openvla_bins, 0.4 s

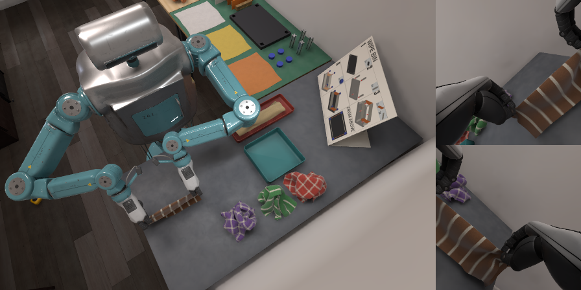R -265 275 885, 13 55 82, 50 68 -53, 0, tips 16 43 122, 22 57 124, 4 57 124. L -92 177 924, 13 55 83, -51 -68 53, 0, tips 15 -45 122, 21 -57 125, 4 -51 123. Base. Camera 1781, -5 -44 -90

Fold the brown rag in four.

129 131 135 128 128 128 0 128 128 128 128 128 128 128 128 128 128 132 135 128 128 128 0 128 128 128 128 128 128 128 128 128 128 128 128
